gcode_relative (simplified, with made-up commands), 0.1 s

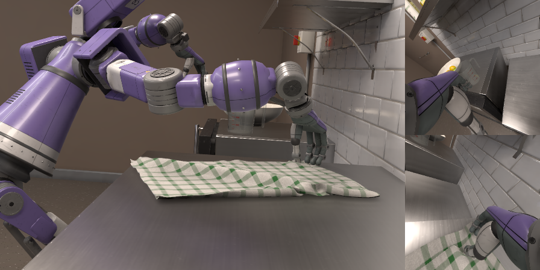R 333 -705 925, 0 0 -100, 100 4 0, 33, tips 15 24 124, 21 72 125, 4 72 125, -12 72 122. L 475 -95 1074, 0 0 -100, -100 0 0, 96, tips 15 12 123, 21 -106 124, 4 -106 125, -13 -107 122. Camera -613 -1390 1144, 66 74 -15, 75 -66 6

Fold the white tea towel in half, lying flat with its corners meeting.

T1 G91 G1 X-1.2 Y-0.9 Z0.9 A0.0 B0.0 C0.0 S54.4
T1 M100 (thumb) -0.2 -2.9 0.0
T1 M100 (index) 0.0 1.7 0.0
T1 M100 (middle) 0.0 0.9 -0.1
